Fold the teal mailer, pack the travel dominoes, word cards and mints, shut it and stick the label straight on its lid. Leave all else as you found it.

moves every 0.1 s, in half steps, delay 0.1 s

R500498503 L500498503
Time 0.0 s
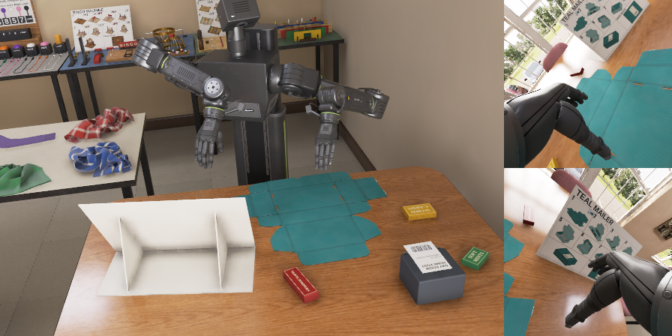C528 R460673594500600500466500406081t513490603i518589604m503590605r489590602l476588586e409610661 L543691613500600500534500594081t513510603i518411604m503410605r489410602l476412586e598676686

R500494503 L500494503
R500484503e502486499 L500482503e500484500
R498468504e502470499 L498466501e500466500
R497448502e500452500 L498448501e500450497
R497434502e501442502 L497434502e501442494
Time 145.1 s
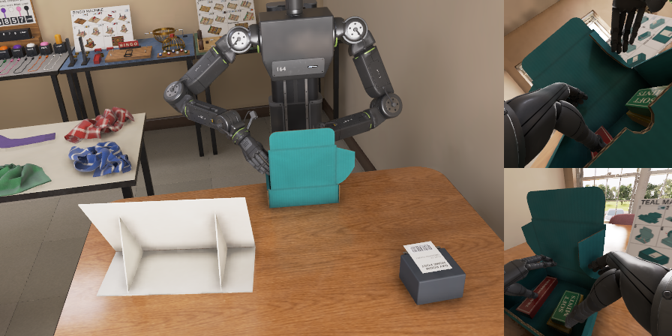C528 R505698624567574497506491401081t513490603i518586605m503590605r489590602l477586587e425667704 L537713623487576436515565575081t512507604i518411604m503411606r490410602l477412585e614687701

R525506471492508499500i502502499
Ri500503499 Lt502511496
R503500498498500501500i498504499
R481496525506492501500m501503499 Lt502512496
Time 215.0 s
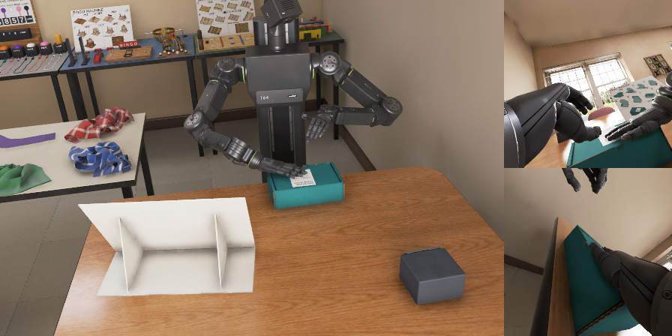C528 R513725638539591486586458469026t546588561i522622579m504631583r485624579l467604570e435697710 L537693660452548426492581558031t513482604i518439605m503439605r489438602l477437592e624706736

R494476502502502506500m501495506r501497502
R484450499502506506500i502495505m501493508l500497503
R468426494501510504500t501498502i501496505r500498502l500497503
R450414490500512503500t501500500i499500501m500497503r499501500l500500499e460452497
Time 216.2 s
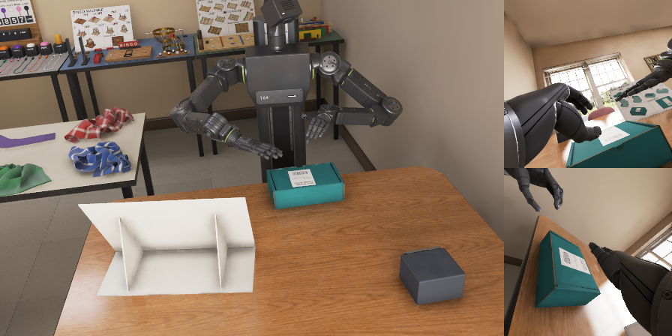C528 R494702633535592482582461458025t547587563i522620581m504629586r485622582l467603571e423685712 L537693660452548427492581558031t513482604i518439605m503439605r489438602l477437592e624706736

Rt497501500
R497498502 L502498503t500503500i500497500m500497500r500497500l500497500
R485496507t499500500 L512496503t500509500i500491500m500491500r500491500l500492500
R471492512t502500500 L526492505t500514500i500486500m500486500r500487500l500489500
R461488517 L538488507t500517500i500483500m500483500r500484500l500487498
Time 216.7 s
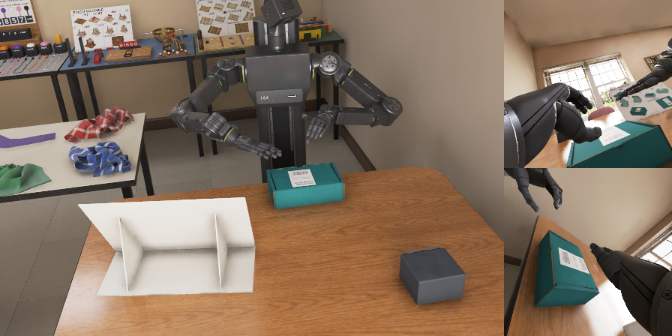C528 R493701633535592482582461458024t545588563i522620582m504629585r485622582l467603571e422685712 L538693660452548427492581558037t513485604i518435605m503435605r489435602l477433592e625705736

R455486520 L542486509t500518499i500485500m500483500r500484500l500487496
R455486520t501500500 L543486507t500515499i500486499m500485500r500485500l500488494
R453486518t499500500 L542486506t500510499l500491495
R453486518 L544486505
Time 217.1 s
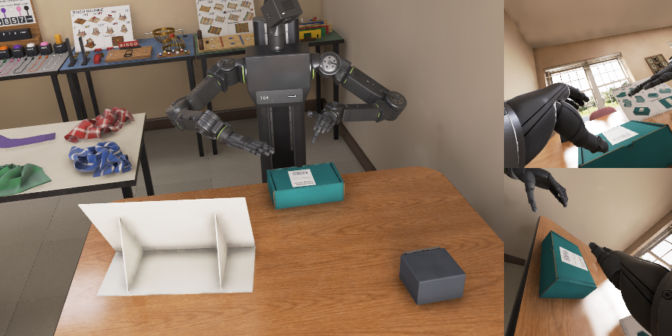C528 R487700636535592481582461458025t547587563i522620582m504629585r485622582l467603571e418684715 L544691661452548427492581558079t513506604i518415605m503415605r489415603l477418589e630701740

R453486521 L545486506500500500500l499496498
R453486521t500501500 L543486507
R456486518 L540486507
R468490514t500501500 L529490505
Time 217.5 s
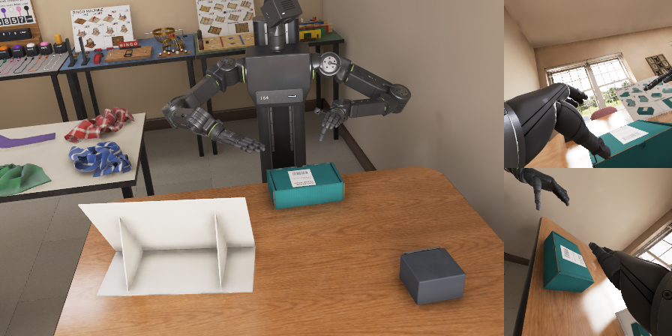C528 R480697638535592481582461458025t547587563i522620582m504629585r485622582l467603571e413684719 L551689661452548427492581558081t513510603i518411604m503410605r489410603l477413586e635695744

hold
R492498503t500499500
Rt501500500
Rt501500500 L501498502
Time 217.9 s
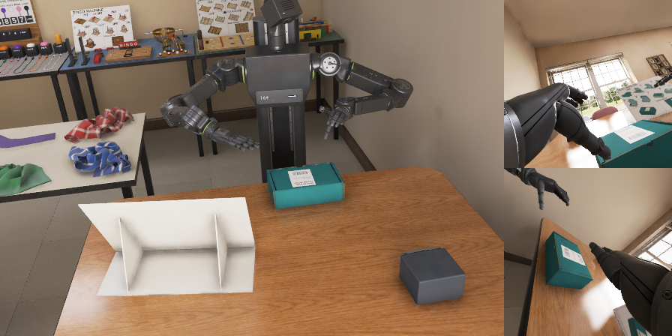C528 R476696640535592481582461458025t546588562i522620582m504629585r485622582l467603571e411683721 L554688662452548427492581558081t513511603i518411604m503410605r489410603l476412586e638691747

hold
Rt499500500
hold
hold
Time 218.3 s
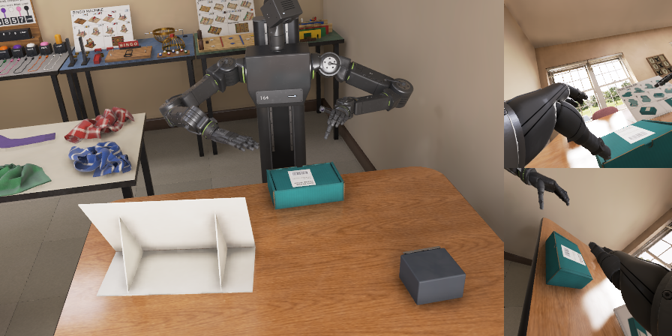C528 R476696640535592482582461458025t547587562i522620582m504629585r485622582l467603571e411683721 L554688662452548427492581558081t513511603i518411604m503410605r489410603l476412586e638691747

hold
hold
hold
hold
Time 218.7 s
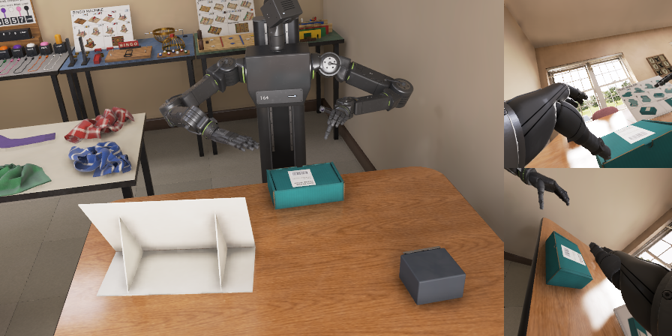C528 R476696640535592482582461458025t547587562i522620582m504629585r485622582l467603571e411683721 L554688662452548427492581558081t513511603i518411604m503410605r489410603l476412586e638691747

hold
hold
hold
hold
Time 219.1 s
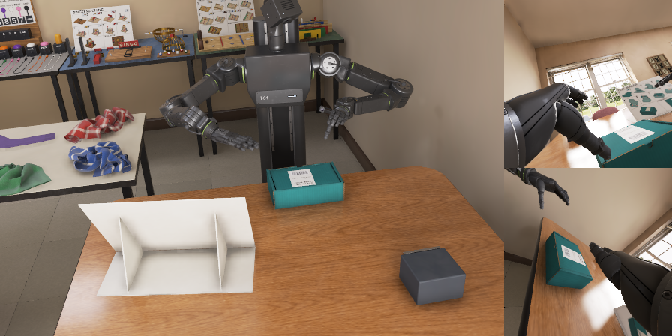C528 R476696640535592482582461458025t547587562i522620582m504629585r485622582l467603571e411683721 L554688662452548427492581558081t513511603i518411604m503410605r489410603l476412586e638691747

hold
hold
hold
hold
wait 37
done
